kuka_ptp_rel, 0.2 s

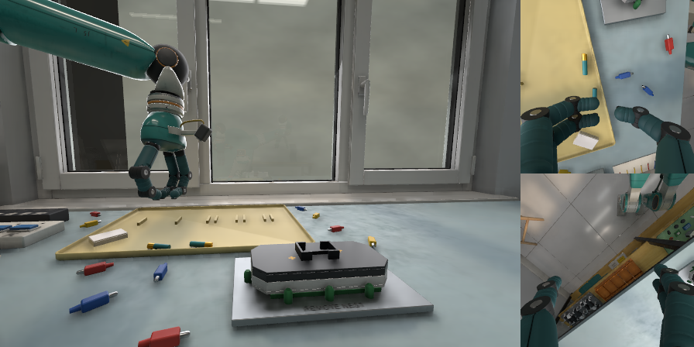R joints 136 102 -72 134 122 -100 -25, 346 -270 237, 0 0 -100, 0 100 0, 126, tips 0 -75 146, 12 74 147, -12 74 147. L joints 105 116 -77 125 -70 82 -123, 359 390 102, -13 -7 -99, -90 -41 15, 18, tips 0 18 129, 12 -18 130, -12 -17 131. Torso joints 318. Base. Head 34 6. Camera 163 52 183, 82 56 -10, 56 -83 0

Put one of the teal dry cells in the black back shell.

R: PTP_REL {A1 0.04, A2 0.06, A3 0.03, A4 0.07, A5 0.05, A6 -0.01, A7 0.03}
L: PTP_REL {A1 -2.06, A2 -7.78, A3 -0.45, A4 -4.72, A5 -1.49, A6 -1.30, A7 2.60}
L: GRIP(15.5)
